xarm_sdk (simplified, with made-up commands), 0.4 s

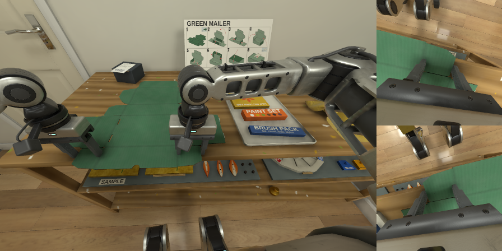R 328 -51 815, -5 3 -100, 12 99 2, 63. L 365 263 814, -6 -2 -100, 11 99 -3, 63. Base. Head -8 46. Camera 119 -12 1143, 69 -10 -72, -15 -99 0
right.set_servo_cartesian([327.9, -51.1, 814.6, 178.7, -2.9, 173.1])
right.set_gripper_position(483)
left.set_servo_cartesian([365.4, 263.1, 814.4, -178.3, -3.1, 173.4])
left.set_gripper_position(490)
base.move(0.0, 0.0, 0.0)
head.move(-8.5, 46.1)

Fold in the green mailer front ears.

right.set_servo_cartesian([329.1, -44.0, 819.6, 177.3, -2.9, 173.2])
right.set_gripper_position(461)
left.set_servo_cartesian([365.6, 258.0, 819.6, -177.2, -3.2, 172.8])
left.set_gripper_position(463)
